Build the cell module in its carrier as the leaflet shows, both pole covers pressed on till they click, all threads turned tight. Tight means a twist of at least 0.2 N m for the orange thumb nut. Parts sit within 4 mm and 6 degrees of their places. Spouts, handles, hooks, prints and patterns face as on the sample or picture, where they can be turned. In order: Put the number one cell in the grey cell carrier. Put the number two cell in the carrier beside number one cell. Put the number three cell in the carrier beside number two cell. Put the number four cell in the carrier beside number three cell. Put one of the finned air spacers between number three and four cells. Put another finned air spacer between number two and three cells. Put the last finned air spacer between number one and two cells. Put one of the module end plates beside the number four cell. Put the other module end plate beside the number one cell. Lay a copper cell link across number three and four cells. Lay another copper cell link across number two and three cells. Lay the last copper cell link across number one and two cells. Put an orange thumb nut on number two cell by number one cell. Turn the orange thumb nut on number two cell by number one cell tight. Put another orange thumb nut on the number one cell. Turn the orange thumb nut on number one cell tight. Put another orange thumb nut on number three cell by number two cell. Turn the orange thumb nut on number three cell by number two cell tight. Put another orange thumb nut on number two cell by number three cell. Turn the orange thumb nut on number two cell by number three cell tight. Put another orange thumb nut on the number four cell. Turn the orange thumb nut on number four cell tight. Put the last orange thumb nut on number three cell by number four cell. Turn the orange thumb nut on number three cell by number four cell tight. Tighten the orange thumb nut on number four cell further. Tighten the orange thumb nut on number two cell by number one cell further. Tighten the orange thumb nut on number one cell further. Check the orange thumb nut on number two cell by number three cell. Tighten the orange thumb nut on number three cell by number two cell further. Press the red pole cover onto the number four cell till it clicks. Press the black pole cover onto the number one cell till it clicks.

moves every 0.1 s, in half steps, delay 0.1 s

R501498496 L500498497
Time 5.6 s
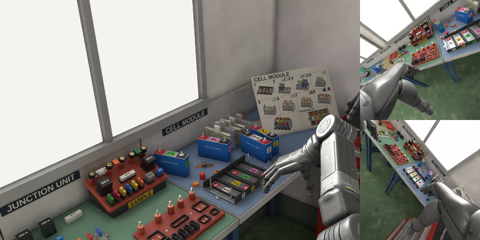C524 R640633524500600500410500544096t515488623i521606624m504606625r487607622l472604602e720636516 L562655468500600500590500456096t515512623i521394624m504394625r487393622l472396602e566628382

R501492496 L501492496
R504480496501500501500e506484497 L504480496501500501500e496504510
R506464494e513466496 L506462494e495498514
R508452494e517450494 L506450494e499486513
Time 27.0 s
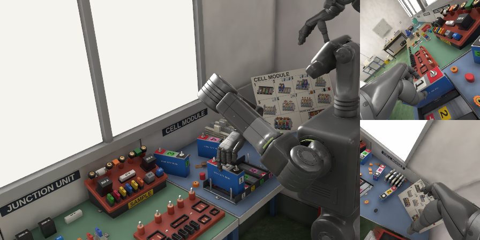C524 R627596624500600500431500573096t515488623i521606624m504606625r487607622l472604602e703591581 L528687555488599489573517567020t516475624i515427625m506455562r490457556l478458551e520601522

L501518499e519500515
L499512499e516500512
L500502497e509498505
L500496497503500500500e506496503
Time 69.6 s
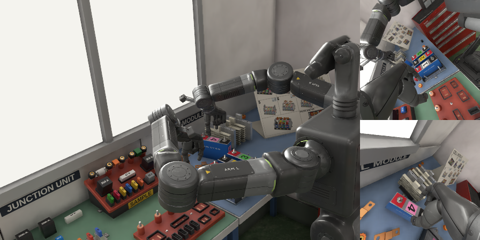C524 R522680620500600500552500586036t515511624i515582625m506544574r490540566l478539559e587618593 L499665532500600500428500431024t515481624i515426626m506457574r490460566l478461559e488629443

hold
hold
hold
R503512500e499518504 Le500498500
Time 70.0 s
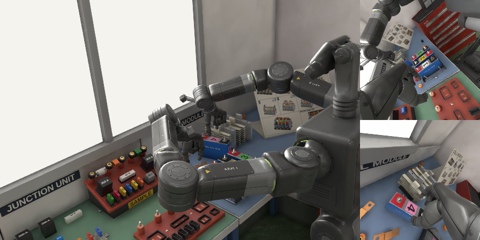C524 R523680620500600500552500586036t515511624i515582625m506544574r490540566l478539559e587618594 L499665533500600500428500431024t515481624i515426626m506457574r490460566l478461559e488629443

R503528500e500532508
R504542501e499540510
R501542501e496538504
R503540500e497532503
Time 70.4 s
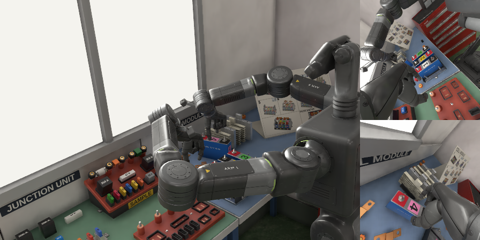C524 R523686621500600500552500585036t515511624i515582625m506544574r490540566l478539559e587622595 L499665533500600500428500431024t515481624i515426626m506457574r490460566l478461559e488628443

R503528500e496526502
R504516498
R503504500
hold
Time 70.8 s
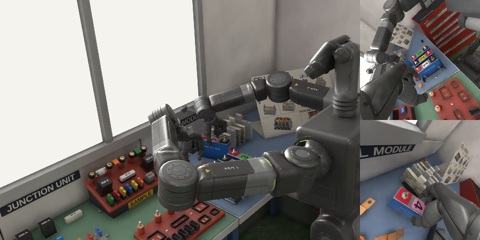C524 R523692620500600500552500586036t515511624i515582625m506544574r490540566l478539559e587628596 L499665533500600500428500431024t515481624i515426626m506457574r490460566l478461559e488628443

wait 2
Rt500507500i500494500
Rt500512500i500489500
Rt500512500i500488500
Rt500510500i500488500
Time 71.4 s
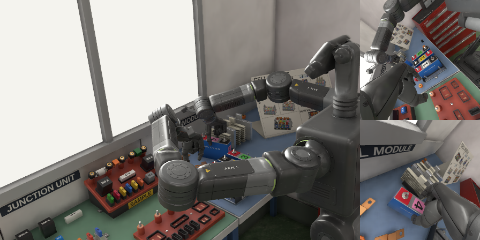C524 R522692621500600500552500586028t515517624i515577625m506544574r490540566l478539559e587628596 L499665533500600500428500431024t515481624i515426626m506457574r490460566l478461559e488628443

Rt499500500i500499500
Rt501515496i502483495m500500499r500500499l500500499
Rt503532488i505467487m500500497r500500497l501500497
Rt505543481i507457479
Ri506458480m500500497r500500497l501501497
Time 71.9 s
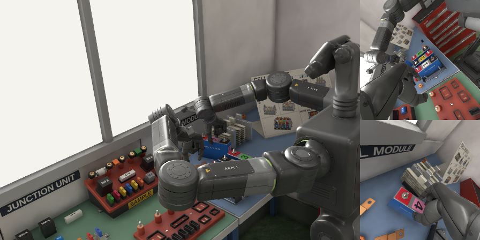C524 R523692621500600500552500585020t515523624i516571625m506544573r490540565l479539558e587628596 L499665533500600500428500431024t515481624i515426626m506457574r490460566l478461559e488628443

Rt504543481i506457479m500500497r500500497
Rm500500497l500500498
Rt505542481i507456479m500500497r500500497l500500498
hold
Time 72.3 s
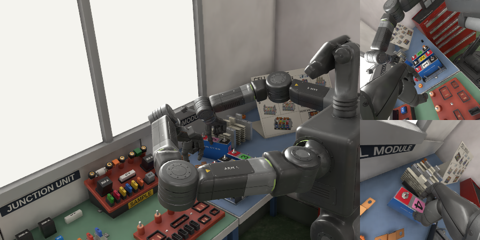C524 R522692620500600500552500585019t515524624i515572625m506544569r490540561l479540555e587628596 L499665533500600500428500431024t515481624i515426626m506457574r490460566l478461559e488628443

R504492498m500500497r500501497l500501498
R506472497500494500500
R510448495500486500500m500500497r500501498l500501498
R515430489500476503500
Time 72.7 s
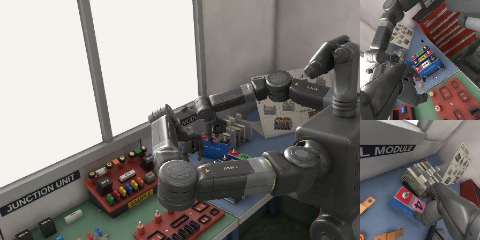C524 R523691620501600500549500587019t516524624i515572625m506544565r490541558l478541552e587627596 L498665533501600500428500431024t515481624i515426626m506457574r490460566l478461559e488628443

R520424483500466503500
R522434479500460500500m500501499r500501499 L506496497
R520444483500460500500
R520454483500460500500e542464522
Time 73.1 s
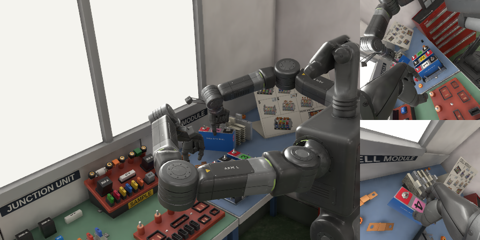C524 R526678617500600500528500596019t516524624i515572625m506544563r490542557l478541551e596618602 L499665533500600500428500431024t515481624i515426626m506457574r490460566l478461559e488628443

R520456483500460500500r499501499e544466520
R520458481500460500500e543468518
R522460482500460500500e542472516
R522462482500460500500e543478518
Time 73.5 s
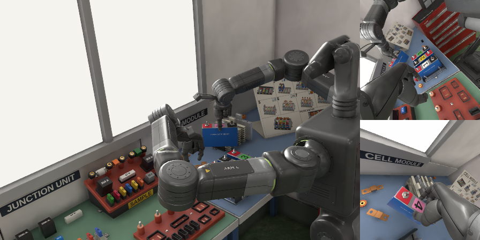C524 R529672614500600500500500600019t516524624i515572625m506545563r490542556l478541551e605611606 L499665533501600500428500431024t515481624i515426626m506457574r490460566l478461559e488628443

R520460483499460501500e548480519
R522464482499460501500e545482516
R520464483500460500500e545482513
R520468481500460500500e546488515
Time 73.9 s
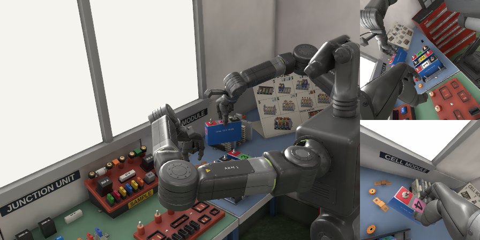C524 R533666610500600500472500596019t516524624i515572625m506545563r490543556l478541551e614607610 L499665533500600500428500431024t515481624i515426626m506457574r490460566l478461559e488628443

R519468482500460500500e543494515
R522468482499460501500e545494513
R522468482499460501500e543496512
R522472482500460500500e545500513
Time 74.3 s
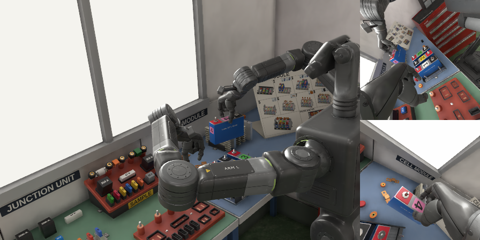C524 R536661607500600500446500584019t516524624i515572625m506545563r490543556l478541551e623606613 L499665533501600500428500431024t515481624i515426626m506457574r490460566l478461559e488628443

R519472482500460500500e540502512
R519472482500460500500e542502511
R522474482499460501500e542506511 L503498500
R522476482499460501500e540506509
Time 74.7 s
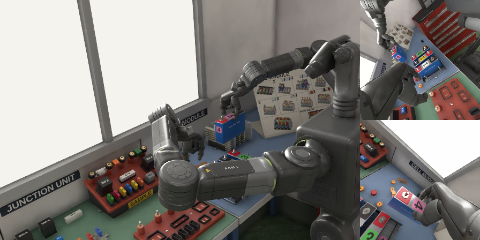C524 R540658603500600500425500566019t516524624i515572625m506545563r490543556l478541551e632606616 L499665533500600500428500431024t515481624i515426626m506457574r490460566l478461559e488628443

R522476482499460501500t503542481r500501500e537510509
R522478482500460500500e533510508
R520480481500460500500e530514508
R520480481500460500500e532510507
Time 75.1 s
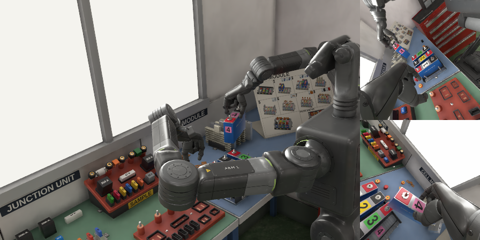C524 R544655600500600500410500543019t514524624i515572625m506545563r490543556l478541551e640608618 L499665533500600500428500431024t515481624i515426626m506457574r490460566l478461559e488628443

R520484481500460500500e527512506
R520484481500460500500e524512506
R520486481499460501500e522516506
R519486482499460501500e522516506
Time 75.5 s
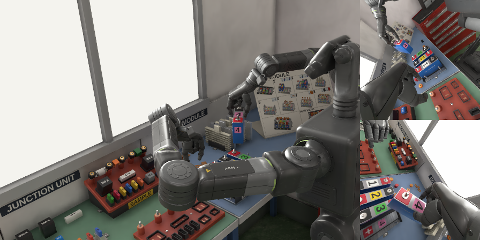C524 R547653596500600500401500516019t514524624i515572625m506545563r490543556l478541551e645611619 L499665533500600500428500431024t515481624i515426626m506457574r490460566l478461559e488628443

R522490482500460500500e519518506
R519492482500460500500e512516505
R520496481500458500500e509518505
R520498481500460500500e506520505
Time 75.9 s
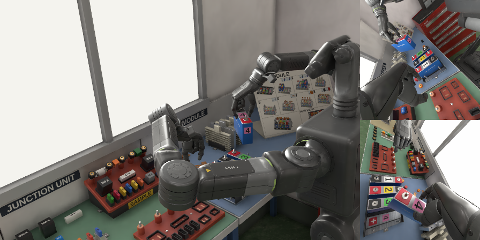C524 R551653592500600500401500488019t514524624i515572625m506545563r490543556l478541551e649614620 L499665533500600500428500431024t515481624i515426626m506457574r490460566l478461559e488628443

R522502482500460500500e506522505
R520508481500460500500e503522506
R520514481500460500500e500524506
R520522481499460501500e500528506
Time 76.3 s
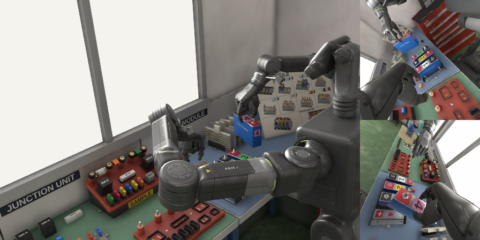C524 R554656589500600500408500461019t514524624i515572625m506545563r490543556l478541551e650619621 L499665533500600500428500431024t515481624i515426626m506457574r490460566l478461559e488628443

R519534482500460500500e499530507
R519556482500462500500e497536506
R518574484500464500500e497540506
R515586486499474499500e500546506
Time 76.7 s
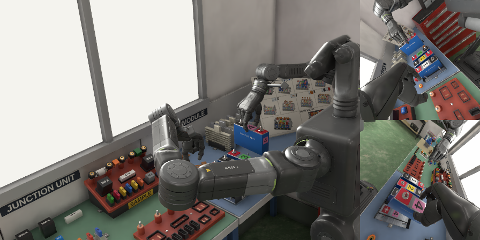C524 R558666585500600500422500438019t514524624i515572625m506545563r490543556l478541551e649625622 L499665533500600500428500431024t515481624i515426626m506457574r490460566l478461559e488628443

R510576492500486500500e497540503
R504546496e499522501
R503518497e497508500
R501498499e500502500
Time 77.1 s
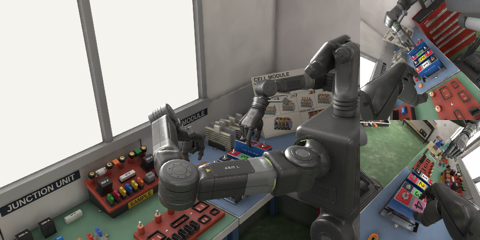C524 R559681584500600500428500431019t514524624i515572625m506545563r490543556l478541551e649633623 L499665533500600500428500431024t515481624i515426626m506457574r490460566l478461559e488628443

R501496499
R503498500t506542481
R503500500
hold
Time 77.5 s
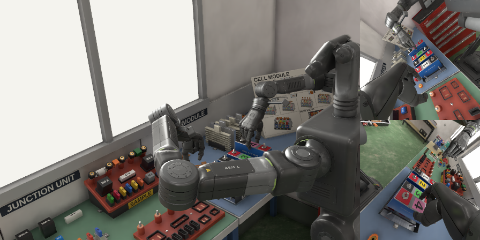C524 R559682584500600500428500431019t514524624i515572625m506545563r490543556l478541551e649634623 L499665533500600500428500431024t515481624i515426626m506457574r490460566l478461559e488628443

hold
hold
hold
hold
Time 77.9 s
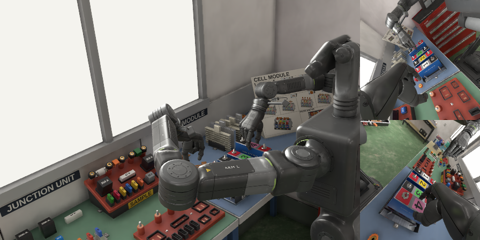C524 R559682584500600500428500431019t514524624i515572625m506545563r490543556l478541551e649635623 L499665533500600500428500431024t515481624i515426626m506457574r490460566l478461559e488628443

R501490499
R500490497
hold
hold
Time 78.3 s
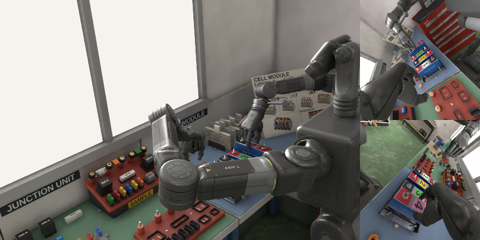C524 R559682584500600500428500431019t514524624i515572625m506545563r490543556l478541551e649635623 L499665533500600500428500431024t515481624i515426626m506457574r490460566l478461559e488628443

hold
R504496498499498499500
R506504500497498497500
R504508501
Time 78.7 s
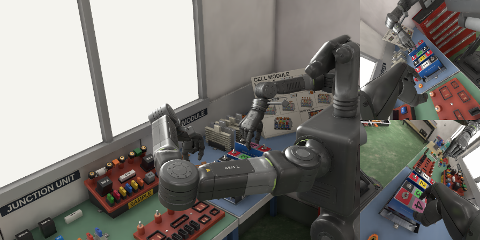C524 R559683584501600499428500430019t514524624i515572625m506545563r490543556l478541551e649635623 L499665533500600500428500431024t515481624i515426626m506457574r490460566l478461559e488628443

R503508500
R501502499
hold
hold
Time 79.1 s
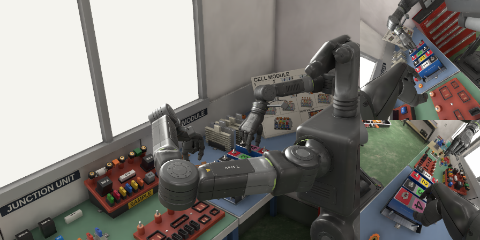C524 R559686584501600498428500430019t514524624i515572625m506545563r490543556l478541551e649636623 L499665533500600500428500431024t515481624i515426626m506457574r490460566l478461559e488628443

hold
R503500500
R503512500e500502500
R503518500e500506500
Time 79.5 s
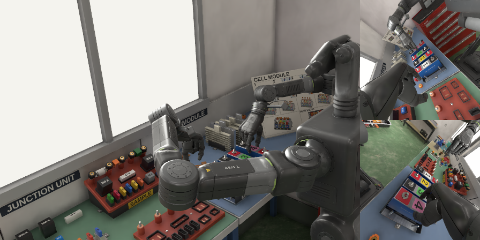C524 R559687584501600499428500430019t514524624i515572625m506545563r490543556l478541551e649637623 L499665533500600500428500431024t515481624i515426626m506457574r490460566l478461559e488628443

R503512500e500504500
R501502499e497502500
hold
hold
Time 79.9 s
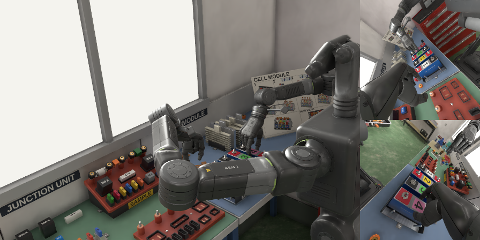C524 R559690584501600499428500430019t514524624i515572625m506545563r490543556l478541551e649638623 L499665533500600500428500431024t515481624i515426626m506457574r490460566l478461559e488628443

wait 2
R503502497t503523493i504476493
Rt500501500i500499500
R504500498t500499500i500501500
Ri499502500
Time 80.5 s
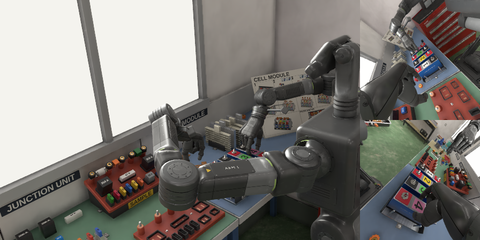C524 R559690584501600499428500430021t515522624i515572625m506545563r490543556l478541551e649638623 L499665533500600500428500431024t515481624i515426626m506457574r490460566l478461559e488628443

Rt500499500i500502500
Rt500499500i500502500
Rt500498500i500503500
Ri500504500
hold
Ri500504500
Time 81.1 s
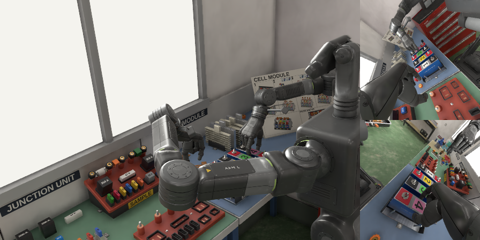C524 R559690584501600498428500430026t514519624i515575625m506545563r490543556l478541551e649638623 L499665533500600500428500431024t515481624i515426626m506457574r490460566l478461559e488628443

hold
R501496499i500504500
R500474497
R499450501500502500500i500504500
R491436516501514501500i500501500m500500501r500499501l500500501
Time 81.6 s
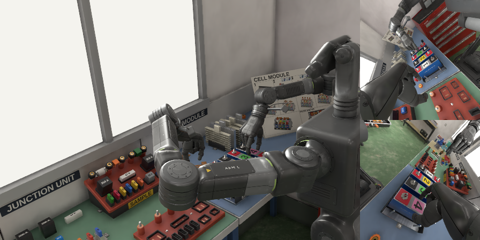C524 R559687584501600498428500430028t514519624i515578625m506545563r490543556l478541551e649638623 L499665533500600500428500431024t515481624i515426626m506457574r490460566l478461559e488628443

R485438535501526501500t500499500i500497500m500499505r500498503l500500503e507462498
R480450546500536500500t501500500i500495500m500498507r500497504l500499503e507466498
R477466549500538500500m500499507r500499506l501498505
R476480551500540500500m500500506l500499503
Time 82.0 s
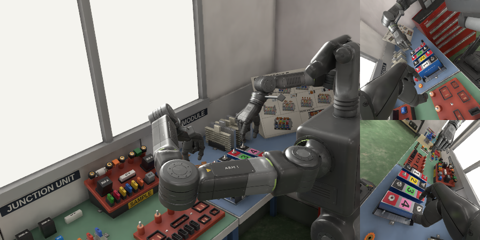C524 R556677591501600498417500445026t515518624i515575625m506543569r490540560l478541554e650631623 L499665533500600500428500431024t515481624i515426626m506457574r490460566l478461559e488628443

R476482551501540501500t500501500r500500503l500500503
R477484549501538501500r500500502
R476486548501538501500m500500501r500500502l501500502
R476490548500538500500r500500502
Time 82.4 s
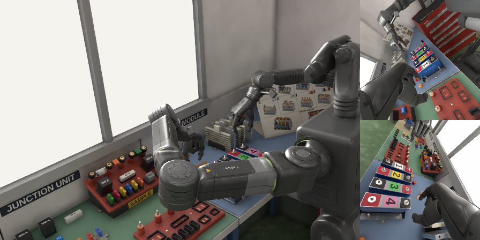C524 R550673602500600499405499469025t515519624i515574625m506543573r490541564l478540558e650629623 L499665533500600500428500431024t515481624i515426626m506457574r490460566l478461559e488628443

R476492551501540499500e489478498
R476492551503540500500l500499501
R477492549501538501500
R477496549501538501500
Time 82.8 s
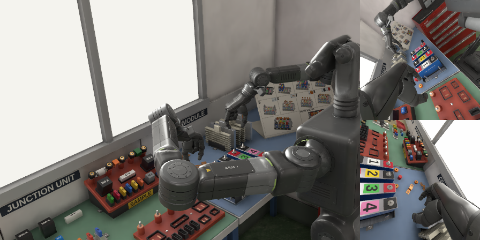C524 R545672612500600499400500496025t515519624i515574625m506543574r490540566l478539559e647625622 L499665533500600500428500431024t515481624i515426626m506457574r490460566l478461559e488628443

R476496551501540501500
R476498548501540499500l501500500
R477500549501540499500
R476500551501538501500
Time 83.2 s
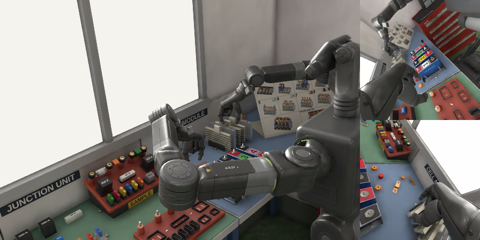C524 R540672622500600499403501524025t515519624i515574625m506543574r490540566l479539559e643624622 L499665533500600500428500431024t515481624i515426626m506457574r490460566l478461559e488628443

R476502551501538501500e466486493
R476504551501540501500e460488494
R476506551503540500500
R477512549501538499500
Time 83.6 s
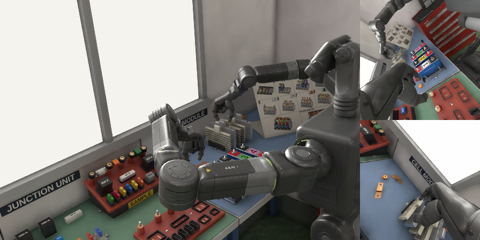C524 R534673633500600500413500549025t515519624i515574625m506543574r490540566l479539559e636621621 L499665533500600500428500431024t515481624i515426626m506457574r490460566l478461559e488628443

R477516547501538499500
R479526541500534500500
R486530533501526501500
R493522520501516501500
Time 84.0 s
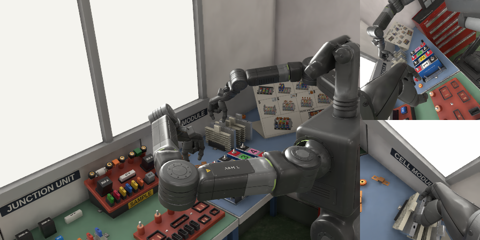C524 R530678642500600499428501569025t515519624i515574625m506543574r490540566l479539559e627623620 L499665533500600500428500431024t515481624i515426626m506457574r490460566l478461559e488628443

hold
hold
R504496498
hold
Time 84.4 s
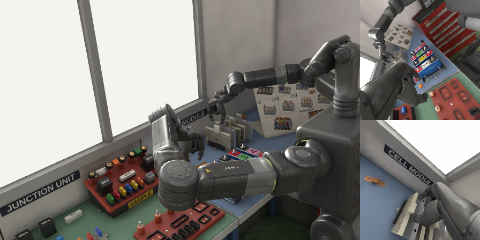C524 R529680643500600500431500572025t515519624i515574625m506543574r490540566l479539559e625624619 L499665533500600500428500431024t515481624i515426626m506457574r490460566l478461559e488628443

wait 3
R503498500
hold
hold
R501516501t500498500i500502500
R501534501
R503542500
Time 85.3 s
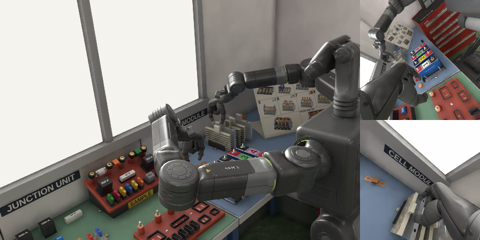C524 R529680644500600500431500572025t515519624i515575625m506543574r490540566l479539559e625625619 L499665533500600500428500431024t515481624i515426626m506457574r490460566l478461559e488628443

R503534500e497510500
R503520500
hold
hold
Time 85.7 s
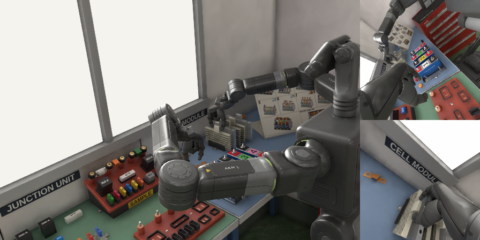C524 R529688644500600500431500572027t515517624i515576625m506543574r490540566l479539559e624627619 L499665533500600500428500431024t515481624i515426626m506457574r490460566l478461559e488628443

hold
Rt500506500i500495500
Rt500511500i500489500
Rt500505500i500494500
Rt501505499i501496499l500500499
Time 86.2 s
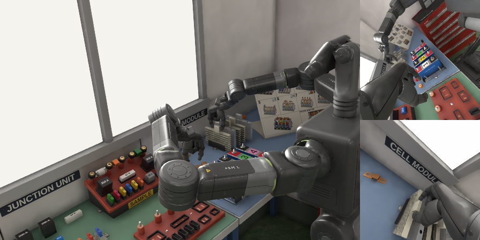C524 R529688644500600500431500572020t515523624i515572625m506543574r490540566l479539559e624627619 L499665533500600500428500431024t515481624i515426626m506457574r490460566l478461559e488628443

Rt501507498i501493498m500500497r500500497l500500498
Rt501510498i501491498l501500497
Rm500500497r500500497
Rt500510498i501490498m500500497r500500497l501501497
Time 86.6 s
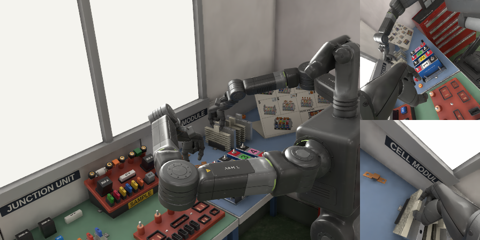C524 R529688644500600500431500572015t515526624i515568625m506543571r490540563l479539557e624627619 L499665533500600500428500431024t515481624i515426626m506457574r490460566l478461559e488628443

Rm500500497
Rm500500497r500500497l500500498
Rt501510498m500500497r500501497l500500498
R503492500
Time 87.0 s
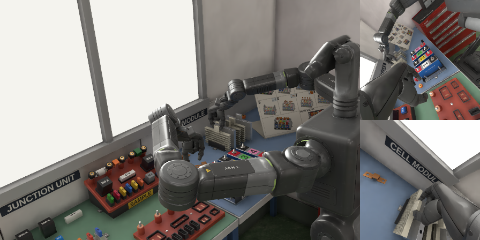C524 R529688644500600500431500572015t515526624i515568625m507543567r490540560l479540554e624627619 L499665533500600500428500431024t515481624i515426626m506457574r490460566l478461559e488628443

R503472500m500500497r500501498l500501498
R504446498
R504420493m500501498r500501498
R508404485
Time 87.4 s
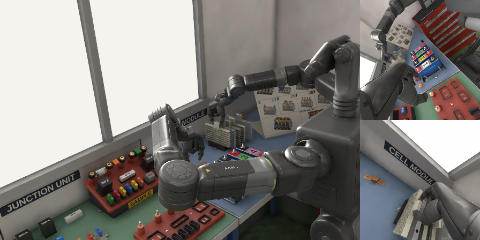C524 R529681644500600500431500572015t515526624i515568625m507543564r490541557l478541552e625625619 L499665533500600500428500431024t515481624i515426626m506457574r490460566l478461559e488628443

R517400464m500501499l500501499e517448493
R525408442e522446493
R533424422e532452494
R538442410e529460494
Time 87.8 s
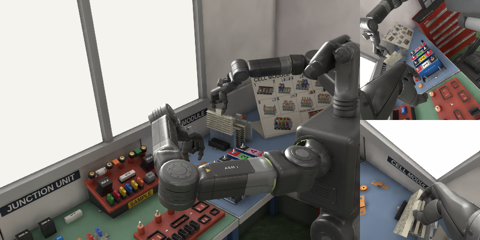C524 R532663635500600500431499572015t515526624i515568625m507545563r490542556l478542551e629616618 L499665533500600500428500431024t515481624i515426626m506457574r490460566l478461559e488628443

R540456402
R541466397
R541476394497498500500
R544482394e514472491
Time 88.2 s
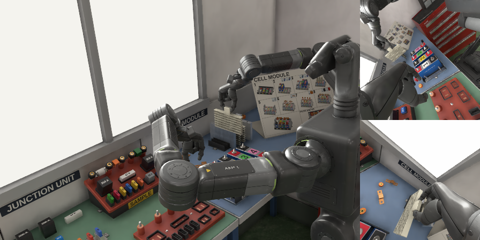C524 R540655616500600501431499572015t515526624i515568625m507545563r490542556l478542551e634609617 L499665533500600500428500431024t515481624i515426626m506457574r490460566l478461559e488628443

R544492394
R545498393
R543510393
R540518399e481480488
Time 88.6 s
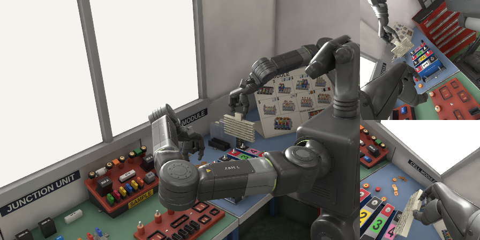C524 R548654595499600500430499572015t515526624i515568625m507545563r490542556l478542551e636604616 L499665533500600500428500431024t515481624i515426626m506457574r490460566l478461559e488628443

R533530419e478488491
R524534446e478498494
R514530472e484506499
R505514491e496502502
